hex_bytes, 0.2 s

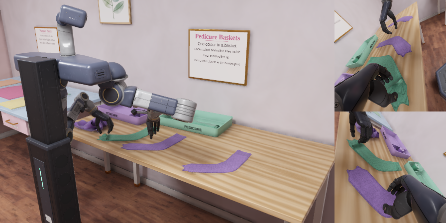R -106 664 1553, 0 100 0, -13 -1 99, 35, tips 15 22 124, 21 72 125, 4 71 125, -12 71 121, -28 74 109. L -395 700 1704, 6 100 -3, -100 6 3, 34, tips 15 -22 124, 21 -72 125, 4 -71 125, -13 -72 122, -28 -74 109. Base. Camera 751, -1 32 95, 100 2 0

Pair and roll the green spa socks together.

800800800800800800A388008008008008008008008008008008008008008008007EE79485C800800800B978077C67FA80182480180081B80080081A8007FF81A800800800800
